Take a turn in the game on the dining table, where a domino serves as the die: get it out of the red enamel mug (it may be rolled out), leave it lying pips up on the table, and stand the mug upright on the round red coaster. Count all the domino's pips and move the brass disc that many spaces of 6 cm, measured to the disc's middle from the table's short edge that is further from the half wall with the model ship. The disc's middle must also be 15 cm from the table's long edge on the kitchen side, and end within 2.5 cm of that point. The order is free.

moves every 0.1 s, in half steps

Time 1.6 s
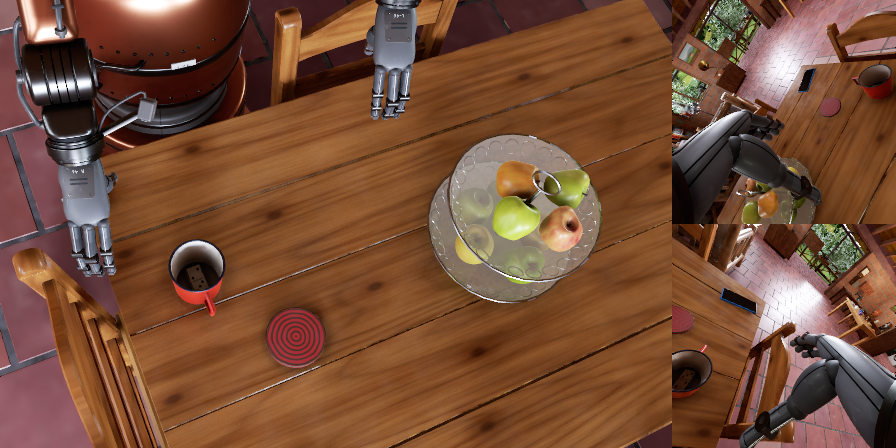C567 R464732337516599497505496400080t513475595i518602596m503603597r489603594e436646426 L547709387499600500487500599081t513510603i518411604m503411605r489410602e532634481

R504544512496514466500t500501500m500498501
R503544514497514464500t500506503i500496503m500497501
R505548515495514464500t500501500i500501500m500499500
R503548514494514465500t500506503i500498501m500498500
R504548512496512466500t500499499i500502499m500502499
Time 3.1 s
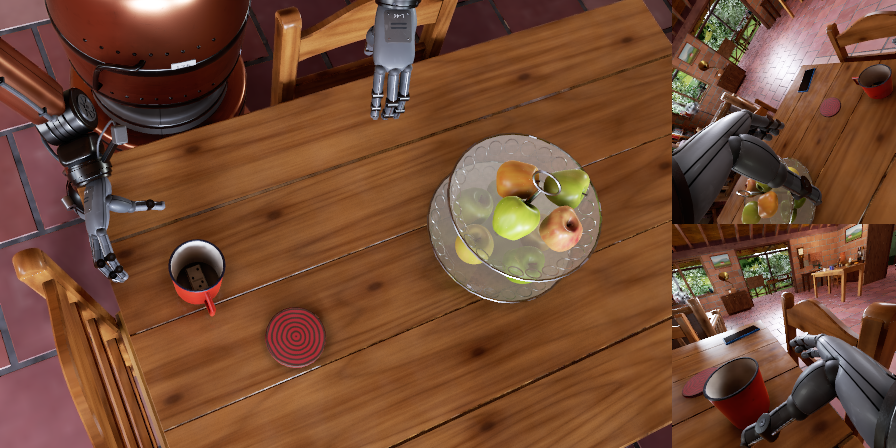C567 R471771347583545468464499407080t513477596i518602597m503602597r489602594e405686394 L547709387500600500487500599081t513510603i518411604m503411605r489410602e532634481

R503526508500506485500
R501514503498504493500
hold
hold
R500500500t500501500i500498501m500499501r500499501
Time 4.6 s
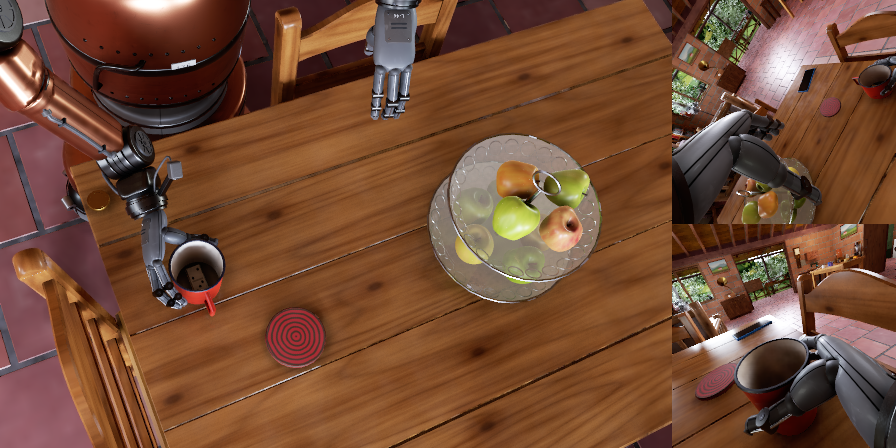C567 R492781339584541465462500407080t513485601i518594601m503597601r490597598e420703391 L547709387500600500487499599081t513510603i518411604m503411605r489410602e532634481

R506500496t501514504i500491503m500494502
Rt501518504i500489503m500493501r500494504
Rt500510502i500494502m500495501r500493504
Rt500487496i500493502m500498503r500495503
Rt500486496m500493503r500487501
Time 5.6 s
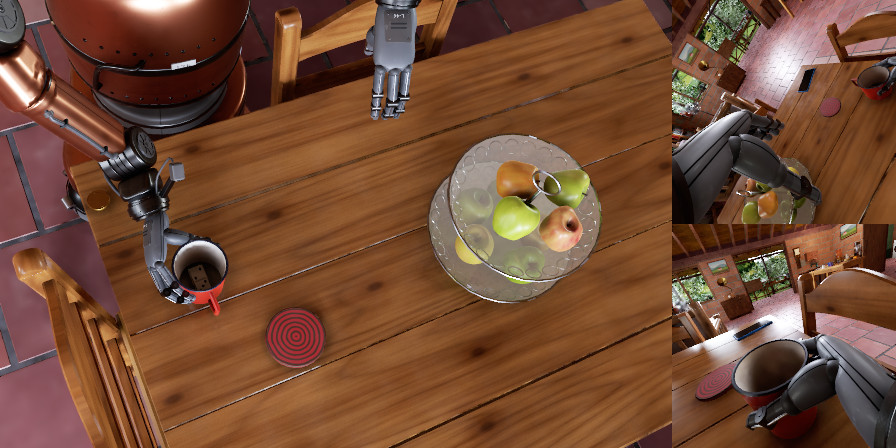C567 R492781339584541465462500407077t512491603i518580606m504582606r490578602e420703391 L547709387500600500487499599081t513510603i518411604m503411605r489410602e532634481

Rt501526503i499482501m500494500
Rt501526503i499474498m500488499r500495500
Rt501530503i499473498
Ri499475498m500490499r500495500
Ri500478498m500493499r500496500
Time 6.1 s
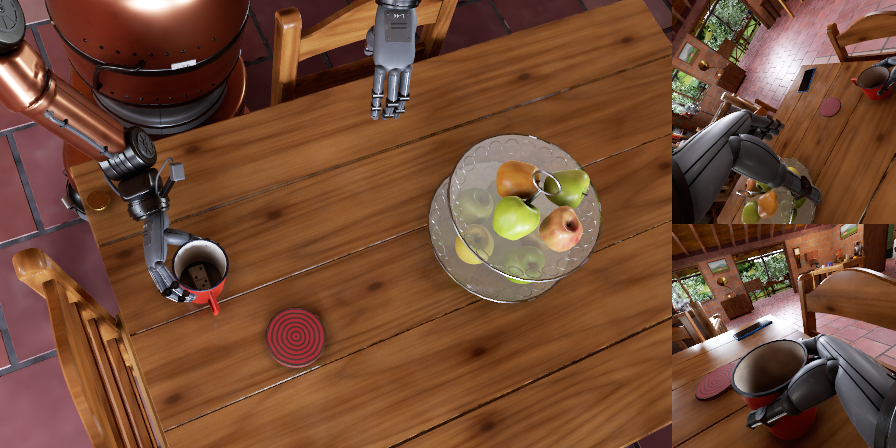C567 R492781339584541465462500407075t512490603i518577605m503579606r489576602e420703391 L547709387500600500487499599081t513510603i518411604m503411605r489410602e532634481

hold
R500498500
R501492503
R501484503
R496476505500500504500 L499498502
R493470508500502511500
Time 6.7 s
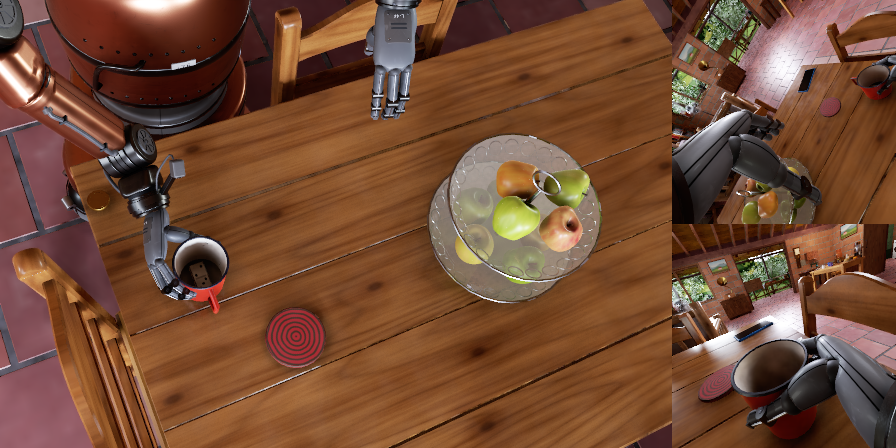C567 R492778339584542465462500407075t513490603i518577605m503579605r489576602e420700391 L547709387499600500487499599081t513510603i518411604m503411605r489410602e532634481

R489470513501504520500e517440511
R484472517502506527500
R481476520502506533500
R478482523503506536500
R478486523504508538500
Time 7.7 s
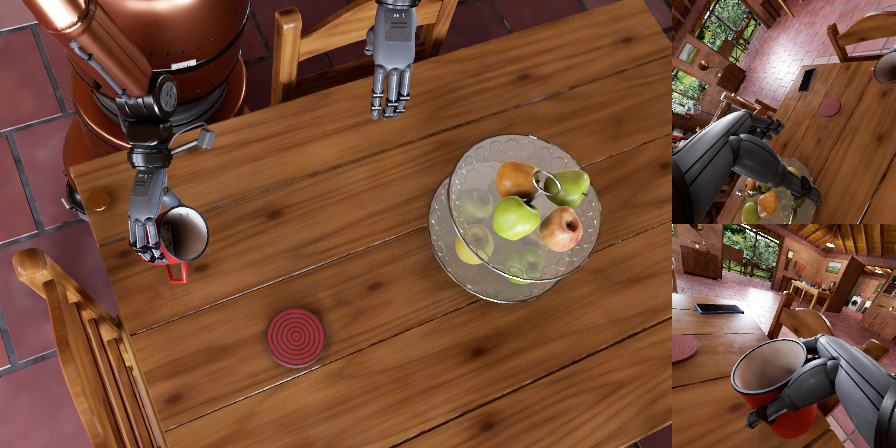C567 R481771349541583462457481412076t513490603i518578605m503580605r489576602e436673402 L547709387500600500487499599081t513510603i518411604m503411605r489410602e532634481

R484496517507508537500t499530504
R486498518507508537500
R487500516507508537500
R487502516509508538500
R488502515509508538500
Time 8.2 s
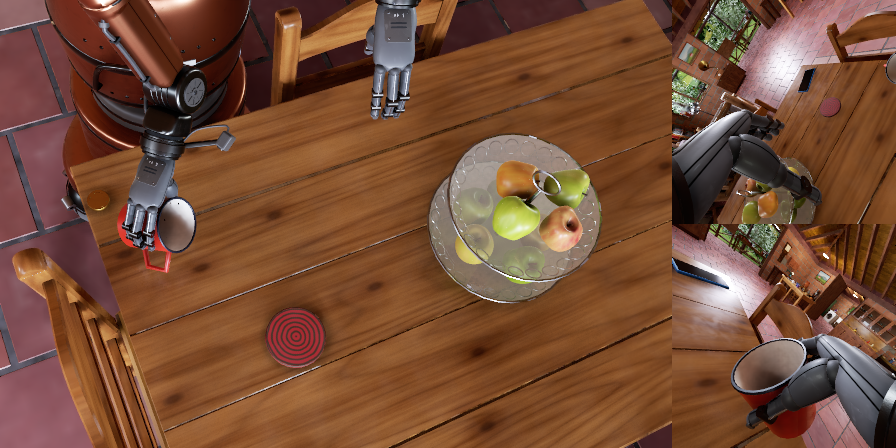C567 R476771354507594467459472413076t513490603i518579605m503580606r489576602e447669408 L547709387500600500487499599081t513510603i518411604m503411605r489410602e532634481

R488506515509506536500t499529504r501495500
R489506513511508537500
R491508512511508537500
R492508510511508537500
R494508510511506537500
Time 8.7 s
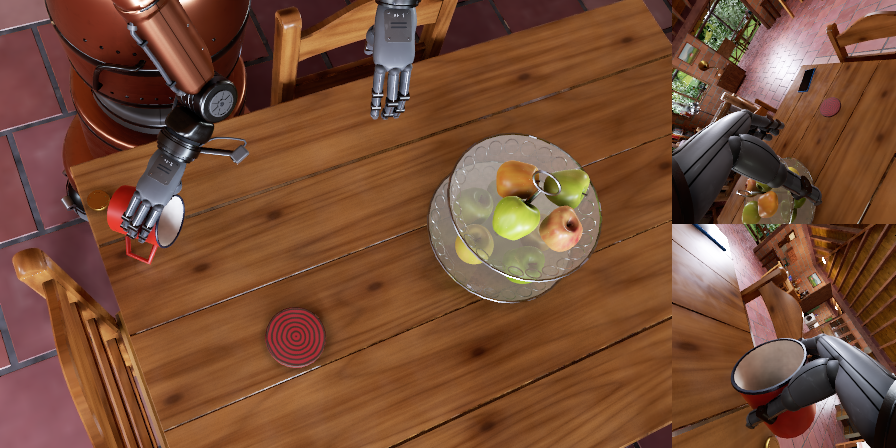C567 R472773357473593477463468413076t513490603i518579605m503580606r490576602e456674410 L547709387500600500487499599081t513510603i518411604m503411605r489410602e532634481

R494506509511506537500t498528504m501491500
R496506505512508535500
R499504502512508535500
R504502501514508536500
R508500501514508536500
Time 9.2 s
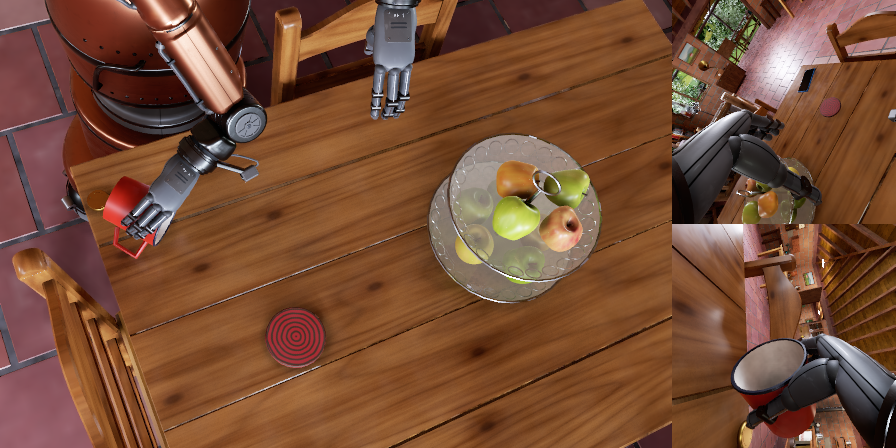C567 R471774359442581490468467411076t513490603i518579605m504580606r490576602e464684411 L547709387500600500487499599081t513510603i518411604m503411605r489410602e531634481

R512498498515506534500
R515496495515506534500
R516498493515506534500t498527504
R514500493513506531500
R511498494513506527500
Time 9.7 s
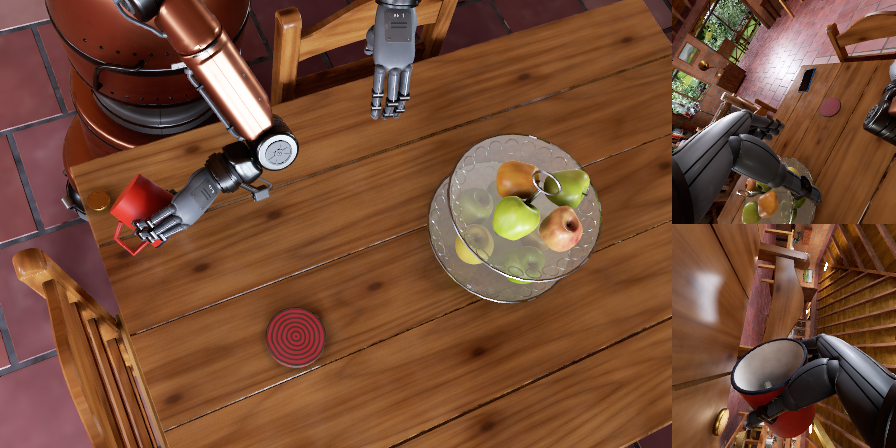C567 R474773358420560504472470409076t513490603i518579605m504580606r490576602e471700412 L547709387500600500487499599081t513510603i518411604m503411605r489410602e531634481

R508498497510504519500
R504498500506502513500
hold
hold
R500500500
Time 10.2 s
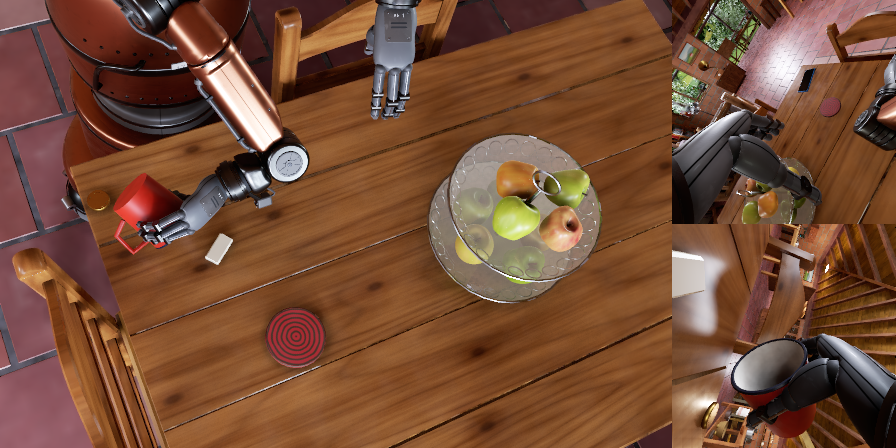C567 R475773358415552509473471408076t512490603i518579605m504580606r490576602e473707414 L547709387500600500487499599081t513510603i518411604m503411605r489410602e532634481

hold
hold
R503498497497500497500
R507498494495498491500
R514500491493496484500
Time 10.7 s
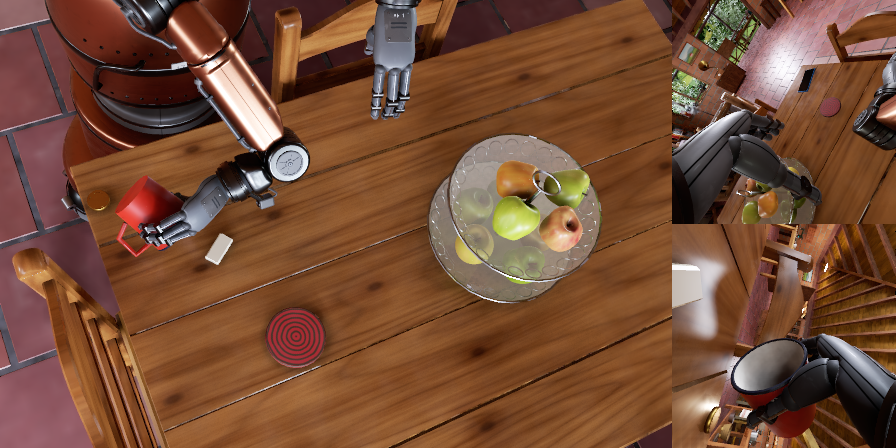C567 R476773357417555507473470409076t512490603i518579605m504580606r490576602e473707414 L547709387499600500487499599081t513510603i518411604m503411605r489410602e532634481

R523500485491494479500
R529500481488494471500
R532500480485494468500
R530502480485492466500
R532502480485492466500t499526504i499476499
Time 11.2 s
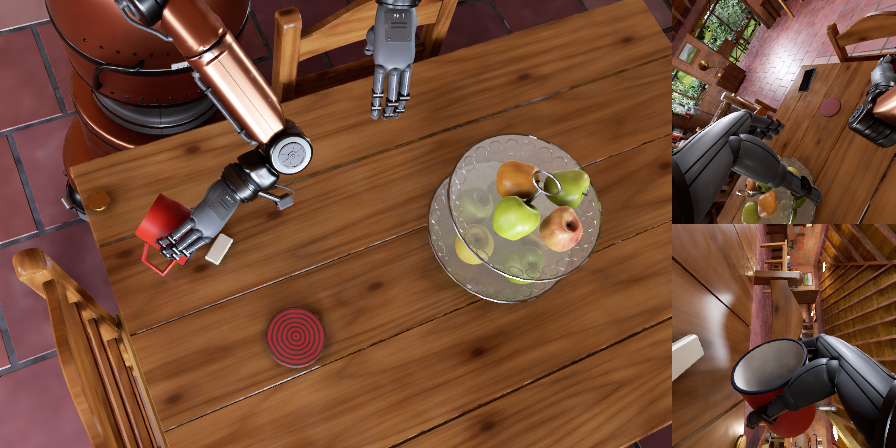C567 R484775351435576494470467411076t512490603i518579605m504580606r490576602e472701413 L547709387499600500487499599081t513510603i518411604m503411605r489410602e532634481

R532500478485492466500
R532498478486492464500
R530492478488492465500
R530488478488494465500
R532486478488494465500
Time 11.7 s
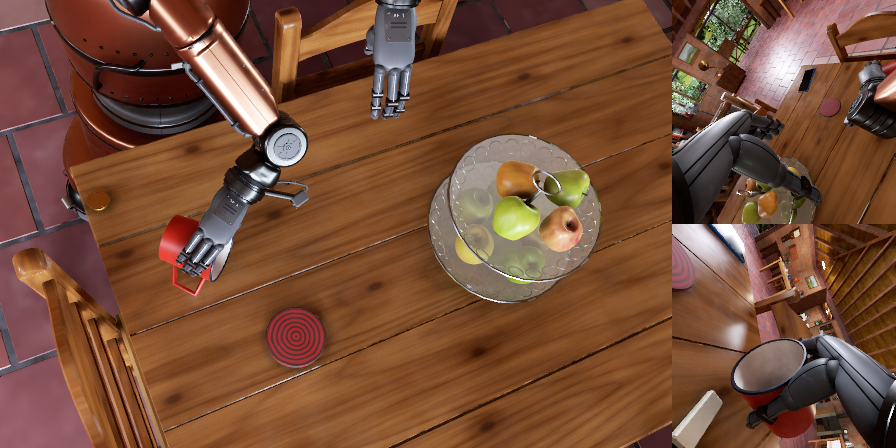C567 R494774345463591480464467413076t513490603i518578605m504580606r490576602e468694411 L547709387499600500487499599081t513510603i518411604m503411605r489410602e532634481

R532486480488492465500
R530486480488492465500
R528486479489492463500
R530488478491492464500
R530488478490492466500
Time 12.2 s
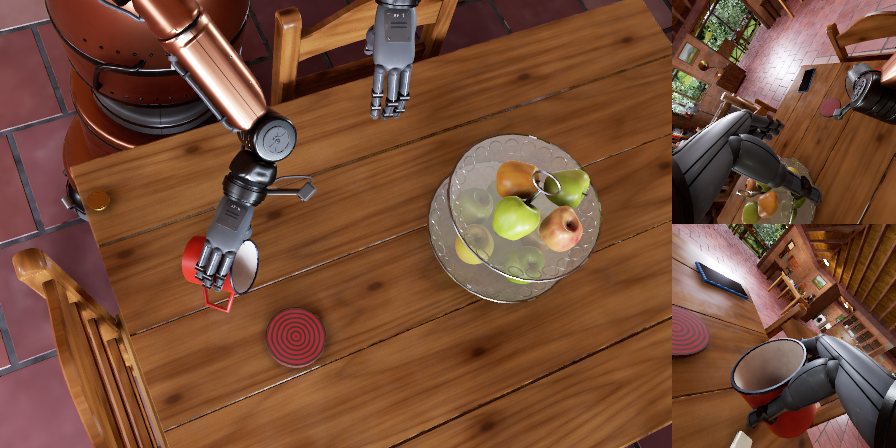C567 R503771338496595469460470413076t512490603i518578605m504580606r490576602e464688410 L547709387500600500487499599081t513510603i518411604m503411605r489410602e532634481

R530490478491494464500
R530492478492494465500
R530496478492492465500
R530496478492492465500
R530498478493492463500
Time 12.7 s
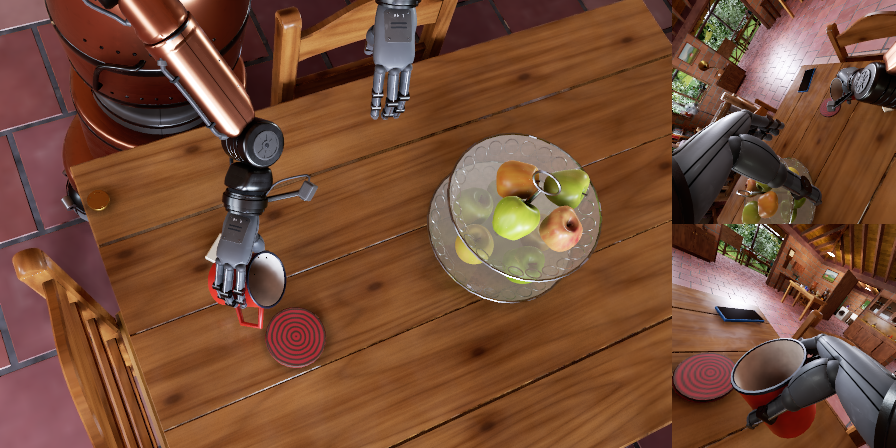C567 R512770333525590463458476413076t512490603i518578605m504580606r490576602e461687408 L547709387499600500487499599081t513510603i518411604m503411605r489410602e532634481

R529500477493492463500
R529504477493492463500
R530506478493494463500
R531508476495494464500
R531508476495492464500
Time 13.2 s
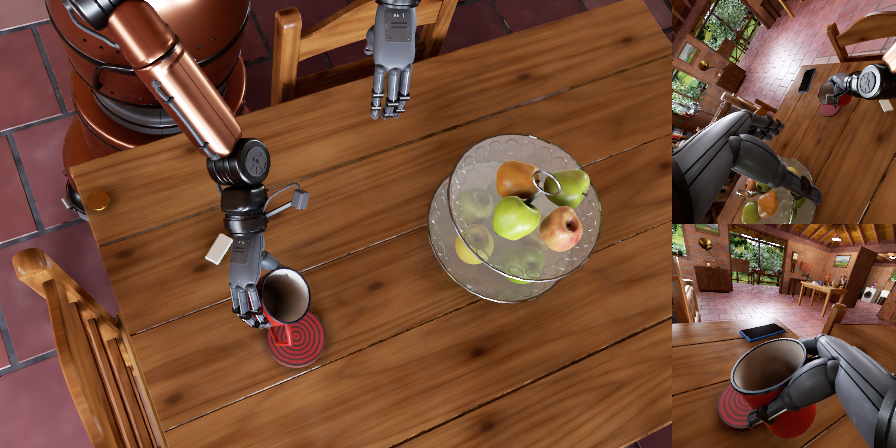C567 R522771325559571462457487410076t512490603i518578605m504580606r490576602e458694404 L547709387499600500487500599081t513510603i518411604m503411605r489410602e532634481

R529510475496492462500
R531512476496492462500
R530514478497494464500
R530516480498494467500
R524516482498494471500
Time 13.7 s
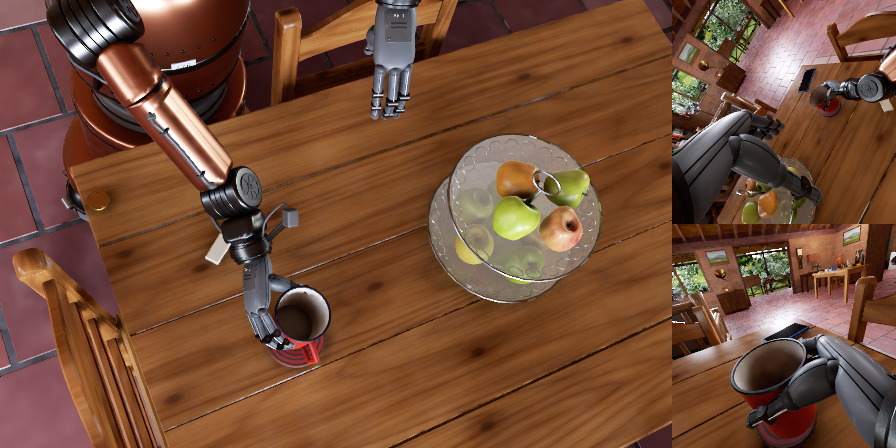C567 R531774319581548465461498408076t512490603i518578605m504580606r490576602e455710400 L547709387499600500487500599081t513510603i518411604m503411605r489410602e531634481

R516516487497496480500
R507512492498498488500
R503508497
R500504500499500497500
hold
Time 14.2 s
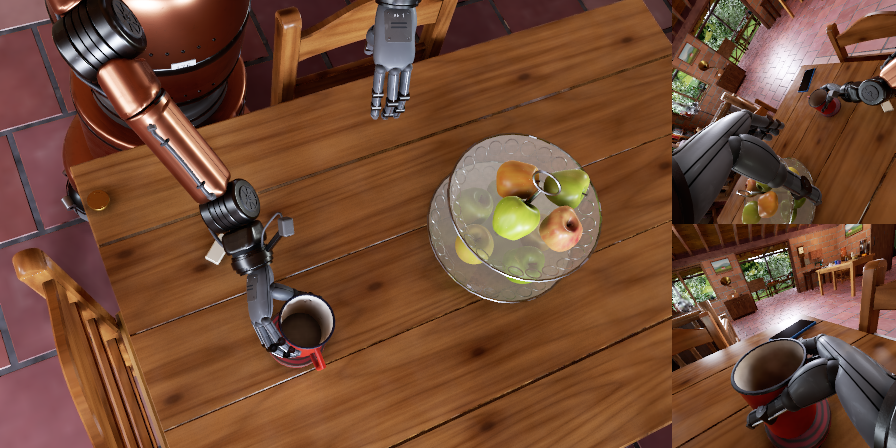C567 R533777318585540465462500407076t512490603i518578605m504580606r490576602e455719401 L547709387499600500487499599081t513510603i518411604m503411605r489410602e532634481

hold
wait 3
R496498500
R490498503
R490498504
R492502503
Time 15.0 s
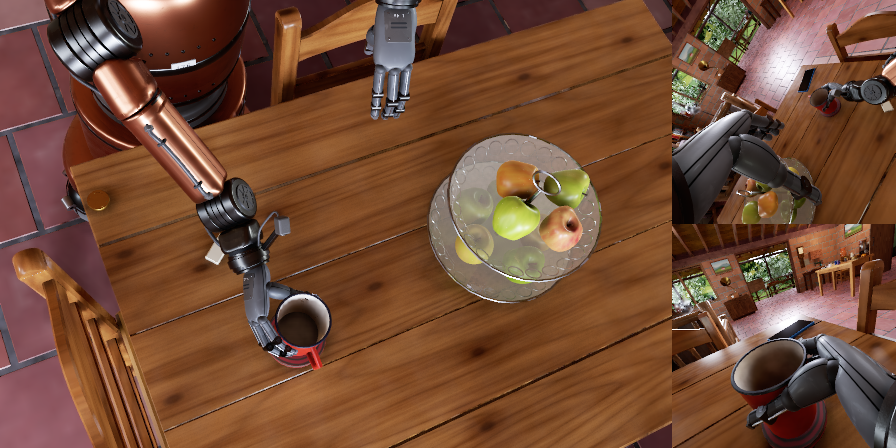C567 R531777318585540465462500408076t512490603i518578605m504580606r490576602e454718400 L547709387499600500487499599081t513510603i518411604m503411605r489410602e532634481

R497508501
R500510500
R500510500t500526504m499490500r500495501
R499510502
R499512502
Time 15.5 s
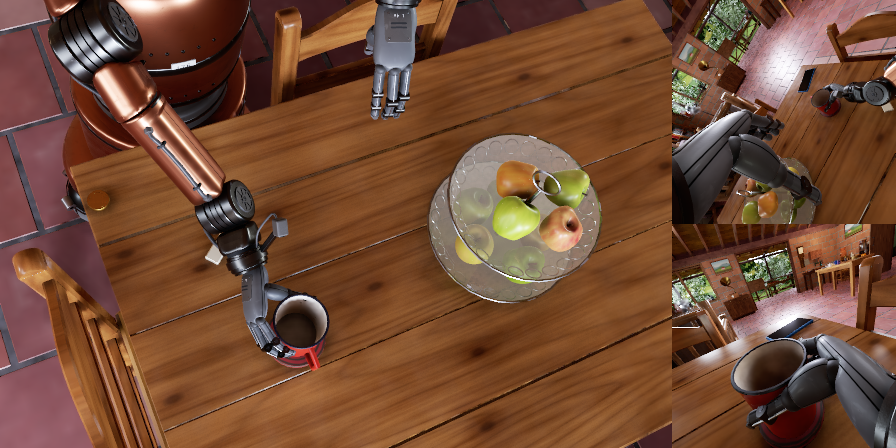C567 R531779318585540465462500407076t513490603i518578605m503580606r490576602e454720400 L547709387499600500487499599081t513510603i518411604m503411605r489410602e532634481

R500498500
hold
hold
hold
hold
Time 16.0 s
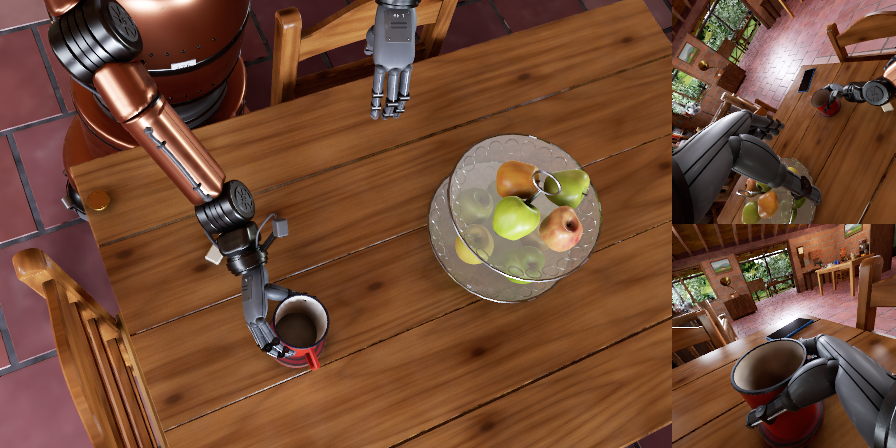C567 R531779318585540465462500407076t513490603i518578605m503579606r489576603e454720400 L547709387499600500487499599081t513510603i518411604m503411605r489410602e532634481

hold
Rt499524504i499478499m501492500r501497500
R499500502t499510502i499490500m500496500r500499500
Rt500499500i500501500m500501500r500501500
Rt500497499i500503500m500503500r500503500
Rt500496498i500505500m500505500r500504500
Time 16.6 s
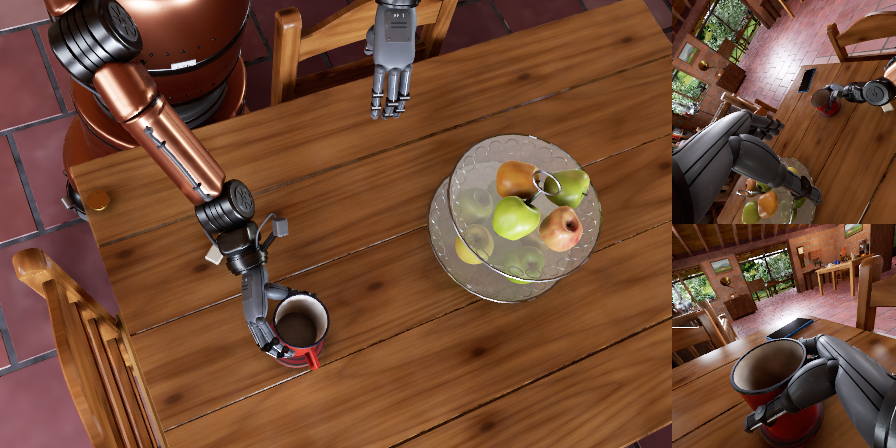C567 R531779319585540465462500407080t513487602i517581605m503582606r489578603e454720400 L547709387499600500487500599081t513510603i518411604m503411605r489410602e532634481

Rt500492495i500514497m500517495r500517496
Rt503485489i500519492m500516494r500516496
Rt500491494i500513494m500512495r500514496
Rt499500500r500508497
Rt498506504i500501500
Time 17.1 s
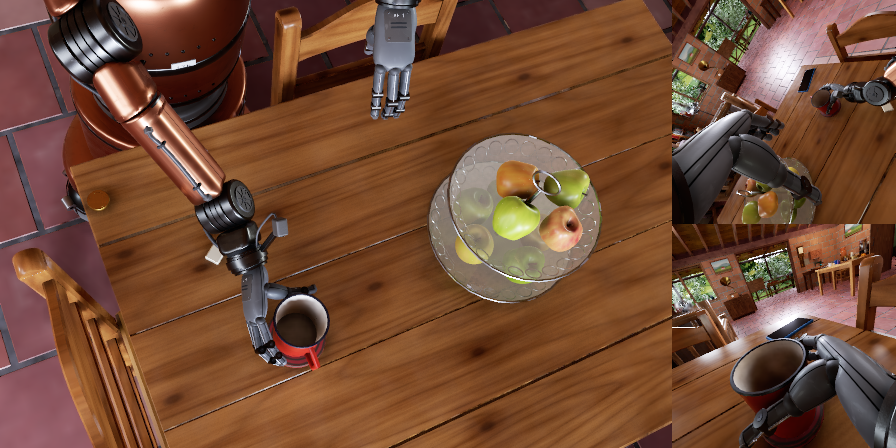C567 R531779319585540465462500407080t513477597i517599598m503598600r489597598e454720400 L547709387499600500487499599081t513510603i518411604m503411605r489410602e532634481

hold
Ri500499500
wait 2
R495498502
R487494506
R471488512
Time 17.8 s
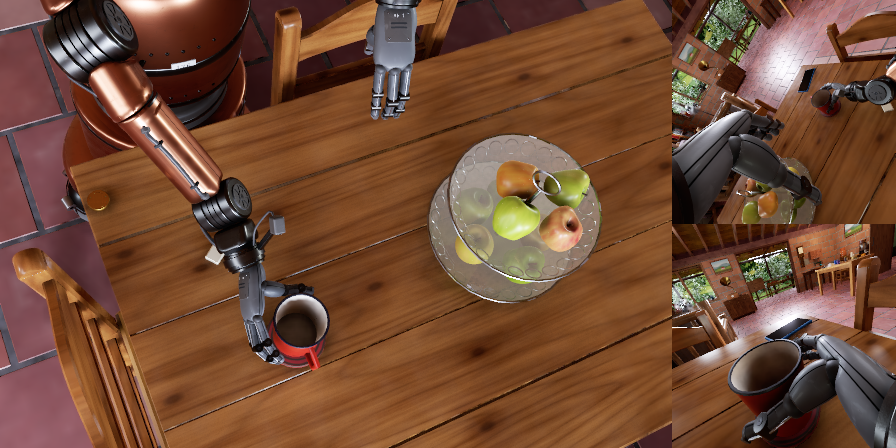C567 R530779319585540465462500407080t513480598i517598599m503599600r489599597e452718399 L547709387499600500487499599081t513510603i518411604m503411605r489410602e532634481

R457482517
R446476522499498502500
R441474524t500501501i500500501m500497502r500497502
R447476524497496507500t500512506i500490506m500487505r500488505
R461482523494492515500i500489506r500488505
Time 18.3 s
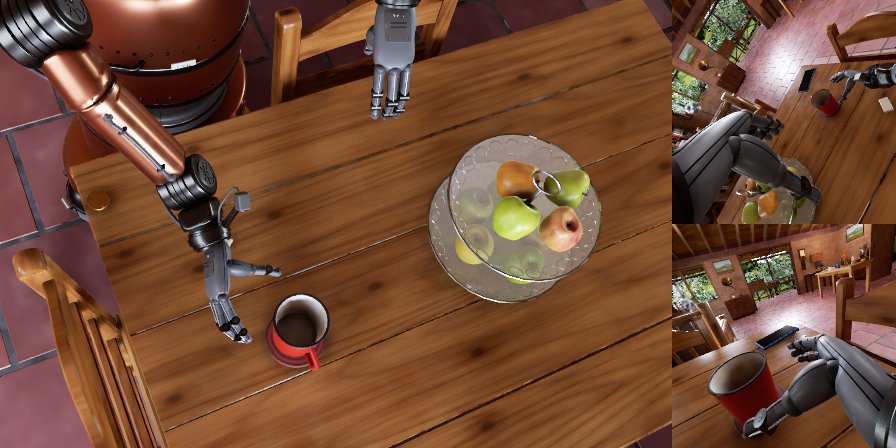C567 R515773326584543466464497407080t512485602i517594602m503591604r489592601e440704394 L547709387499600500487499599081t513510603i518411604m503411605r489410602e532634481

R475488520491490522500t500515504i500486505m500488502r500489503
R486496520489488528500t500512502i500488502m500489501r500488501
R492498520487486532500t500508501i500490501m500487500r500488500
R494500519487484533500t500501500i500487500m500487500r500489500
R494502519487484533500t500499500i500489500m500494500r500491500
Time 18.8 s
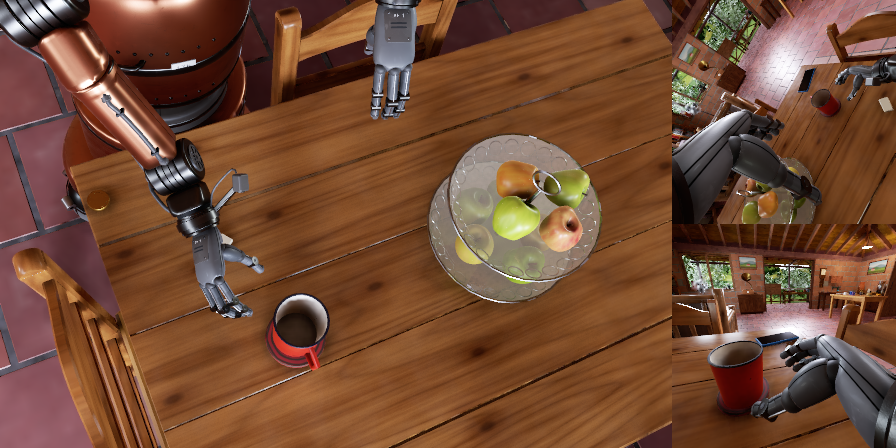C567 R511773331573561471479479404062t512499605i517574605m503572605r489574602e440694395 L547709387500600500487499599081t513510603i518411604m503411605r489410602e532634481

R494502519487484532500t500501500i500495500m500495500r500495500
R494502519487484532500t500511500i500497500r500497500
R494504519487486533500t500511500
R496504520487486533500t500503500i500497500r500499500
R496504520487484533500i500499500
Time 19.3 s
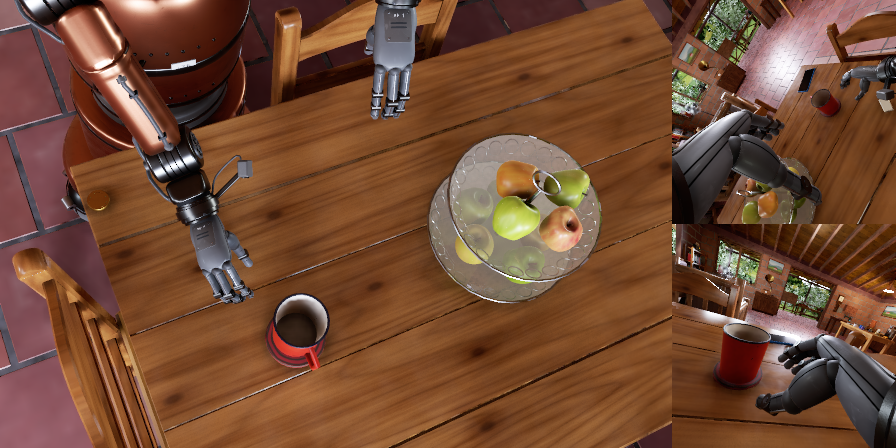C567 R510774336556578471502464407049t512506605i517568605m503569605r489570602e446687399 L547709387499600500487499599081t513510603i518411604m503411605r489410602e532634481

R496504520487484532500t500504500i500497500m500498500
R494504519487486532500t501516498i500492499m500496499
R496506522489486534500t500499500i500501500m501500500
R496506522489484534500t500499500m500501500
R496508520487484532500
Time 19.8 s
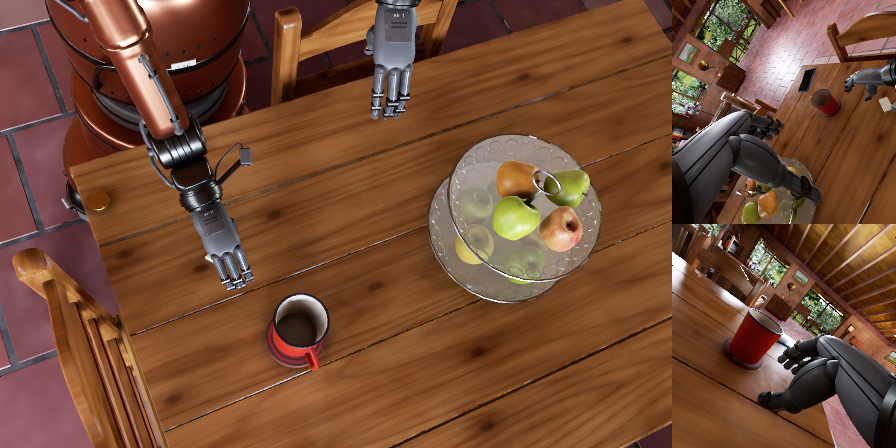C567 R508776341535588469527459413045t513510605i517568605m504568605r489570602e453682405 L547709387499600500487499599081t513510603i518411604m503411605r489410602e532634481

R494508519487486532500m500501500
R496508522487486533500
R496510522487486533500
R496510522487484533500
R494510519487484532500
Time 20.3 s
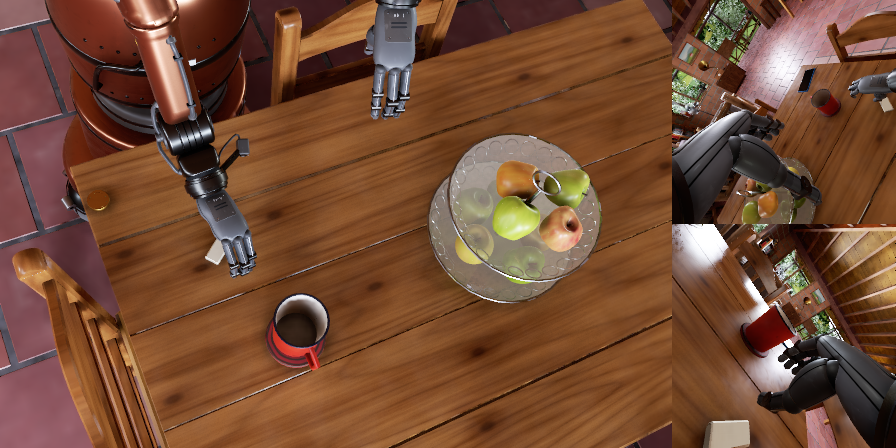C567 R506779347512591461551461424046t513510605i517569605m504568605r489570602e463680412 L547709387500600500487499599081t513510603i518411604m503411605r489410602e532634481

R494510521487486532500
R496512522487486532500
R496512522487484533500
R496512522487484533500
R496514522487486533500
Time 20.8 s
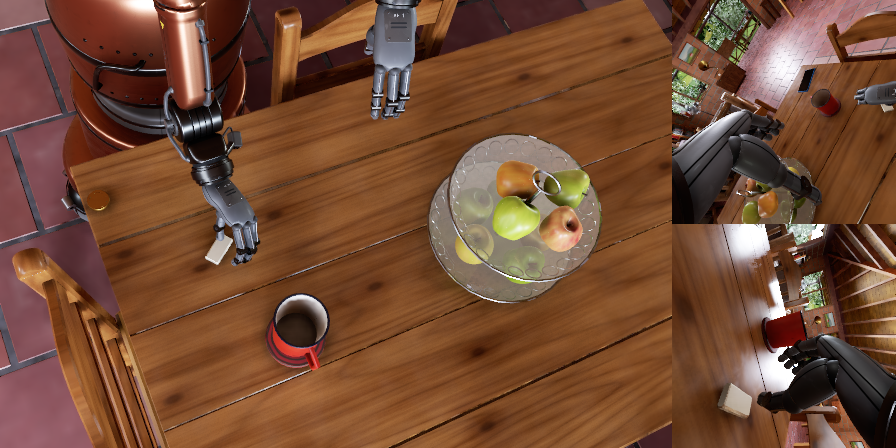C567 R504782352491586450572471437046t513510605i517569605m504568605r489570602e473681421 L547709387500600500487499599081t513510603i518411604m503411605r489410602e532634481

R494514521487486532500
R494514521487486532500
R494514521487486532500
R496514520488486530500
R495512517489486528500
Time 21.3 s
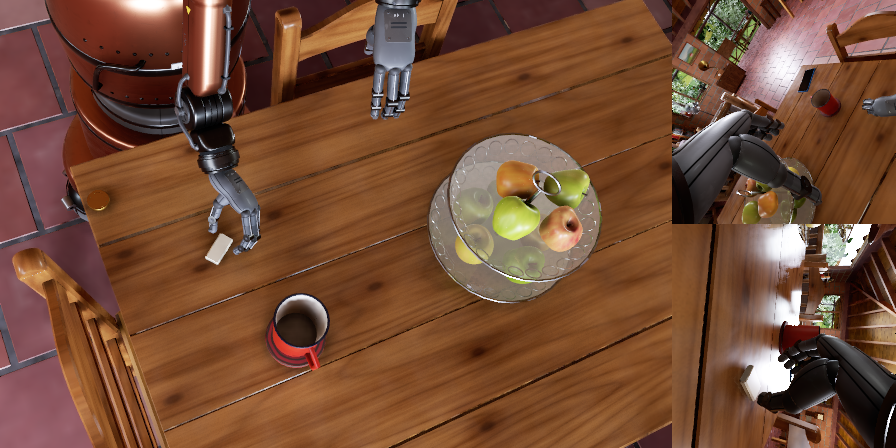C567 R502785357475575439585487450046t513510605i517569605m504568605r489570602e483685432 L547709387500600500487499599081t513510603i518411604m503411605r489410602e532634481

R495510513490490520500
R496506509495494513500
R499504504497498507500
hold
hold
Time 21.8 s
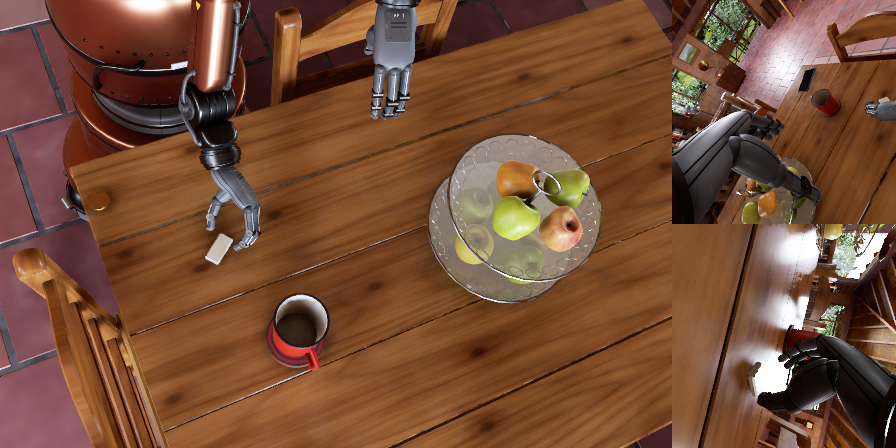C567 R501787358471570435588493453046t513510605i517569605m504568605r489570602e486688437 L547709387499600500487499599081t513510603i518411604m503411605r489410602e532634481

hold
Rt500502500i500499500r500499500
R498504499t500507499i500496500m500498500
R494508498t500501500i500499500m500499500r500499500
R494510498501500498500
R494510498t500497500
R496510499
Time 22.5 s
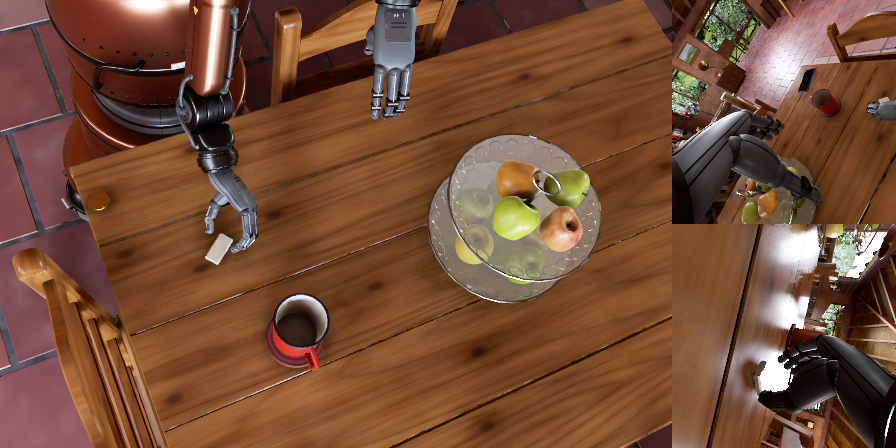C567 R500788358471571435588493453042t513512605i517567605m504567605r490569602e486690435 L547709387499600500487499599081t513510603i518411604m503411605r489410602e532634481

R498510499
R500510500
R500510500
R500510500
R500512500
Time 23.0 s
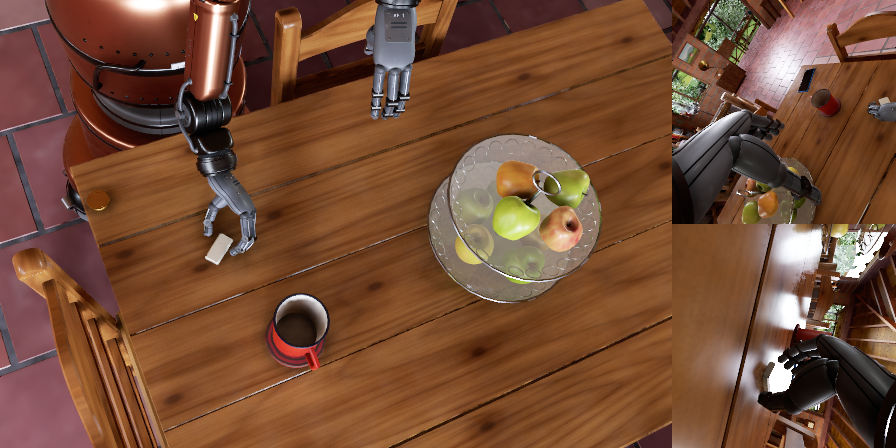C567 R500791358472571435588492453043t513511604i517567605m504567605r490569602e486692434 L547709387499600500487500599081t513510603i518411604m503411605r489410602e532634481

R499512502
R500500500
hold
Ri501500500
hold
Rt502500500
hold
Rt502501500i500499500m500499500r500499500
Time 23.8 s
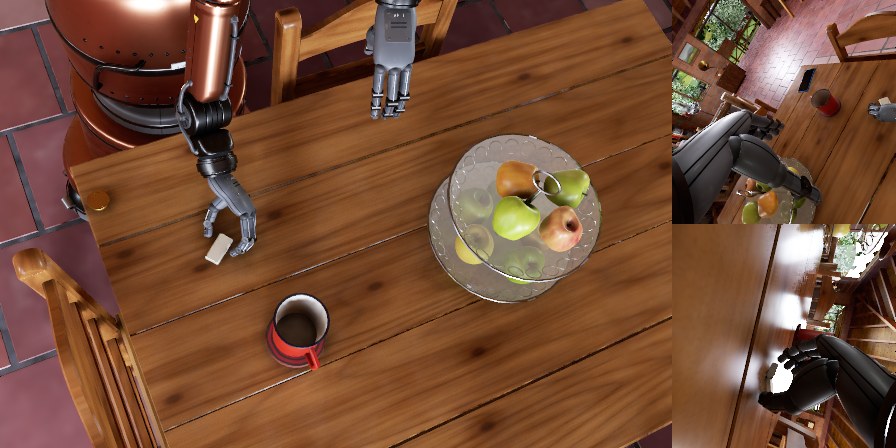C567 R500792358472571435588493453043t512511604i518568605m504567605r490569602e486693434 L547709387500600500487500599081t513510603i518411604m503411605r489410602e532634481

R499498502t501512500i500488500m500488500r500488500
hold
Rt500511500i500488500m500488500r500488500
R498500499t500503500i500494500m500495500
R498500499t500498500i500498500m500501500r500494500
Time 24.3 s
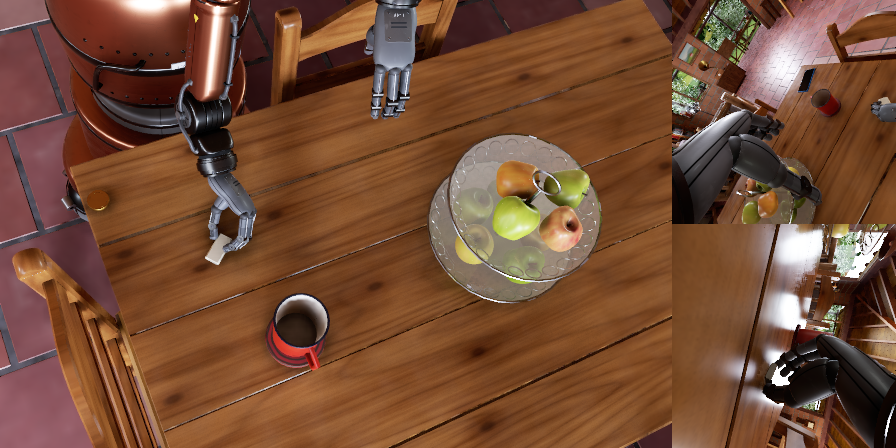C567 R500792358472571435588492453021t513521605i518556606m504554605r489554603e486693434 L547709387499600500487500599081t513510603i518411604m503411605r489410602e532634481

Rt500503499i500497499m500501500
Rt501508498i500495498m500499499
Rt501511497i500494498
hold
Rt501506499m500499500r500498500
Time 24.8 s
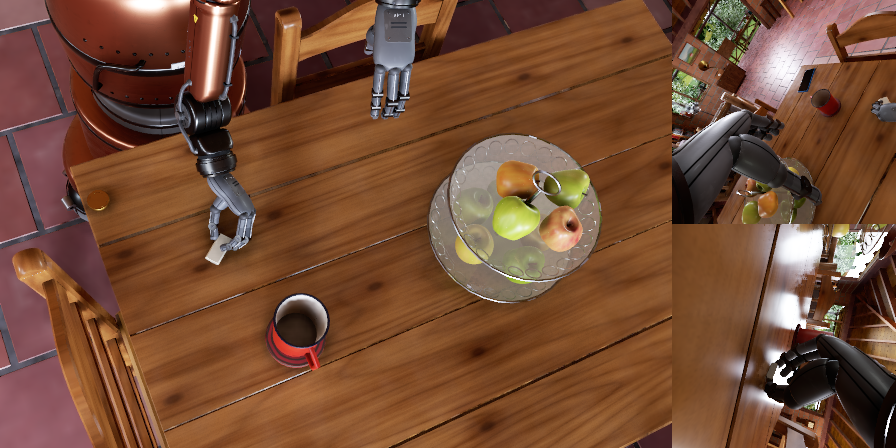C567 R500792358472571435588492453018t512524603i518556605m504554604r490551603e486693434 L547709387500600500487500599081t513510603i518411604m503411605r489410602e532634481

Rt501502500i499495499
hold
hold
R500498500
R500494500
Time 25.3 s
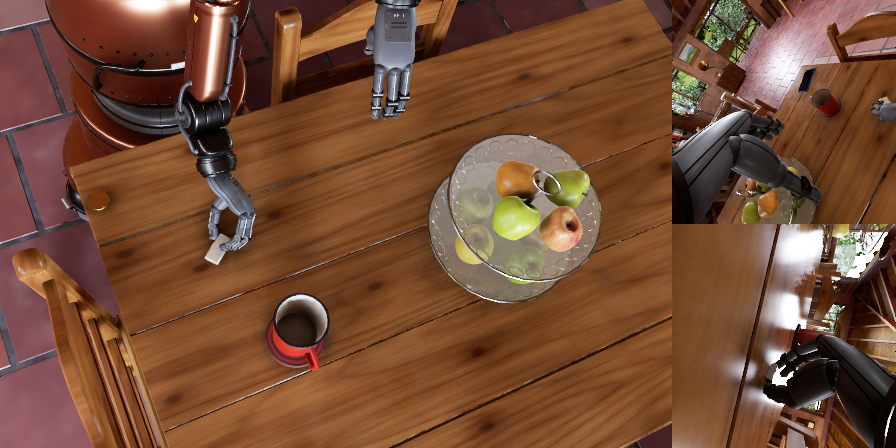C567 R500792358472571435588493453019t513522604i517556605m504553604r490549602e486693434 L547709387499600500487500599081t513510603i518411604m503411605r489410602e532634481

R500486500
R500478500503500497500
R499474497506502491500
R500474496511506483500
R498476495515508478500
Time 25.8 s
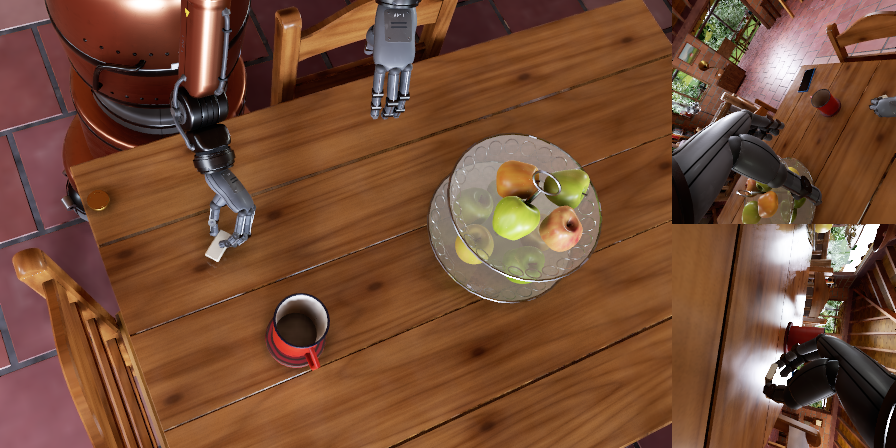C567 R500787357476577440586488450019t513522604i517556605m504553604r490549602e483686432 L547709387499600500487500599081t513510603i518411604m503411605r489410602e532634481

R498478495517510472500
R498482493518512471500
R498486493519512469500
R498486493521512469500
R497488492521510469500
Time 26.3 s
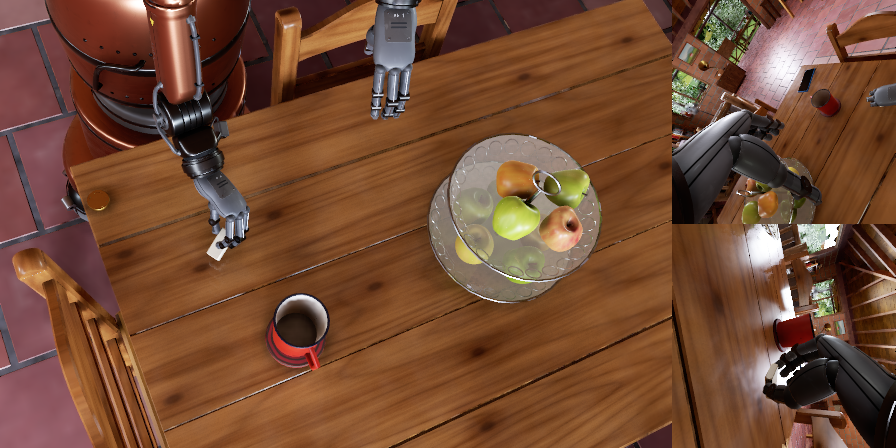C567 R500783356492589455576476439019t513522604i517556605m504553604r490549602e470678420 L547709387499600500487500599081t513510603i518411604m503411605r489410602e531634481

R497488492519510469500
R496490494519512469500
R498490495521512469500
R498492495521512469500
R497494492519512469500
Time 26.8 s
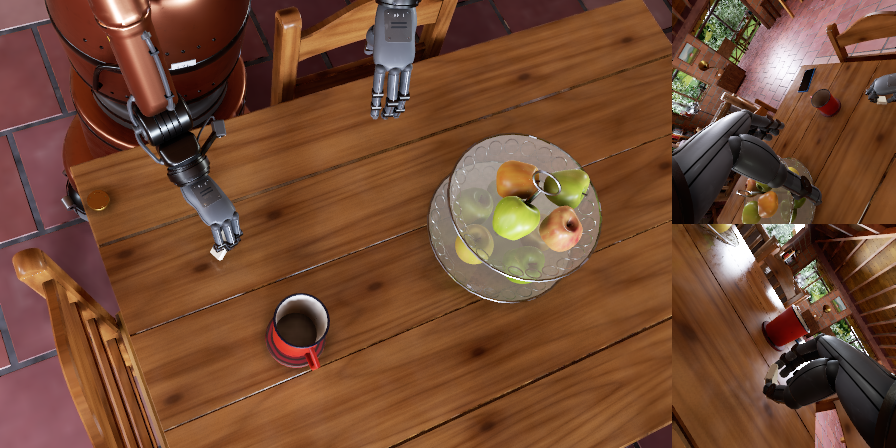C567 R500781355516595473559468426019t513522604i517556605m504553604r490549602e455676408 L547709387499600500487500599081t513510603i518411604m503411605r489410602e532634481

R497496492519510469500
R497494492519510469500
R496496494519512469500
R498498495519512469500
R498500495521510469500
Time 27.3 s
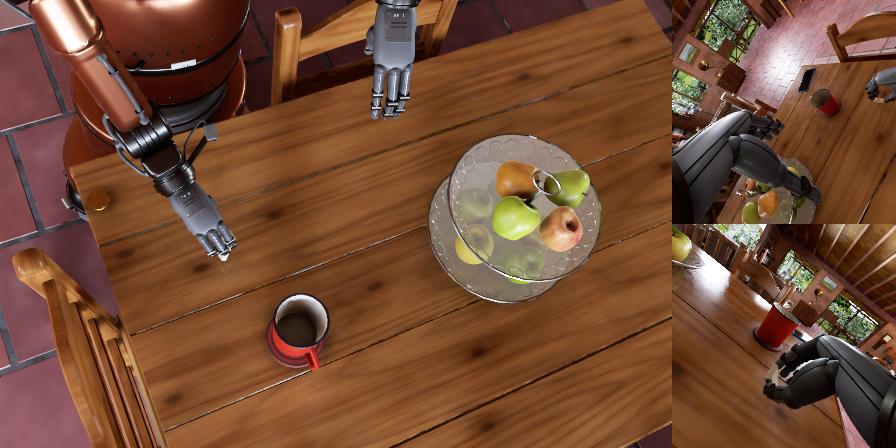C567 R501780354541590486541468415019t513522604i517556605m504553604r490549602e440680400 L547709387499600500487500599081t513510603i518411604m503411605r489410602e532634481

R498502495520510471500
R496504494519512469500
R496504494519512469500
R496504494519510469500
R497504497519510469500
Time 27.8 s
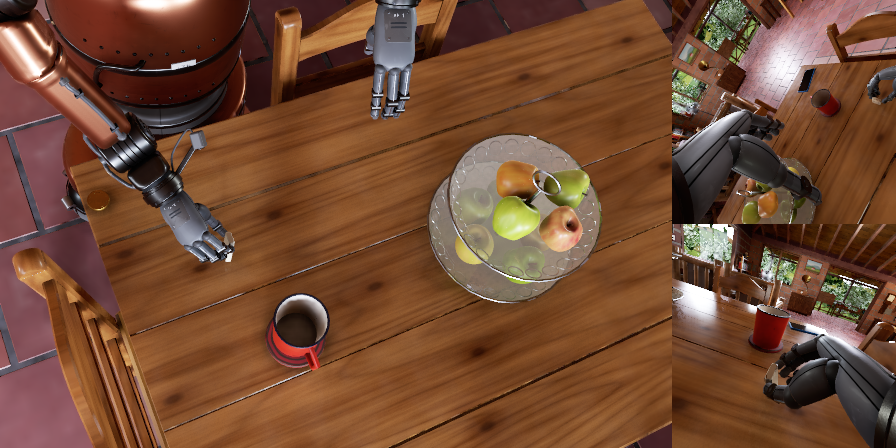C567 R500781353564576496524475406019t513522604i517555605m504553604r490549602e426689394 L547709387499600500487500599081t513510603i518411604m503411605r489410602e532634481

R497506497521512469500
R498506495521512469500
R498508495518512471500
R497510497518512471500
R499510497519510469500e470552494
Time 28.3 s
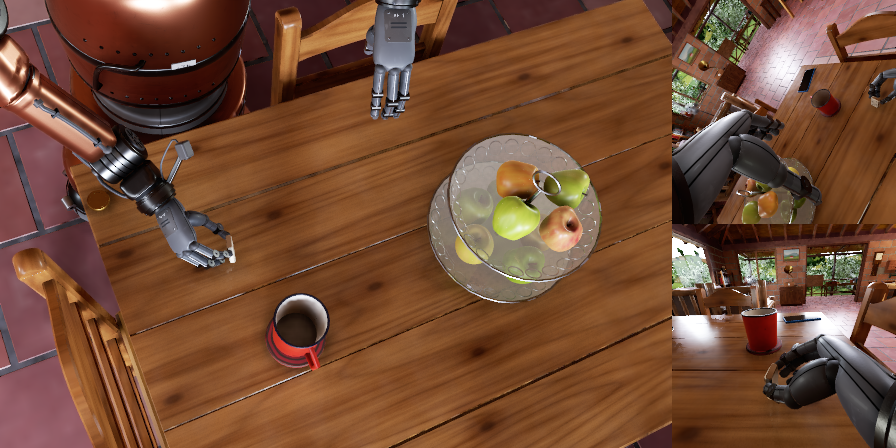C567 R501782352583556500508488401019t513522604i517555605m504553604r490549602e416701391 L547709387499600500487500599081t513510603i518411604m503411605r489410602e532634481

R500512496519510469500
R499514497518510471500
R497514497517510474500t500504499i500496499
R498512499512508481500
R500512500507504488500
